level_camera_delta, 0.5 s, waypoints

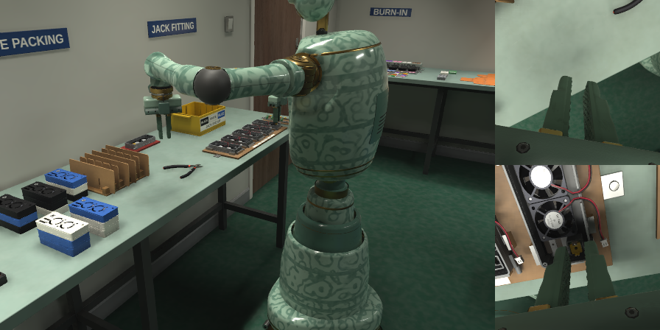R 142 557 1909, 0 100 1, 48 -1 88, 16. L -260 414 1243, -1 100 0, 96 1 29, 13. Base. Camera 607, 0 38 92, 100 0 0

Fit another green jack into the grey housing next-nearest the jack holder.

R513485544500431500500 L500500500 B500500500
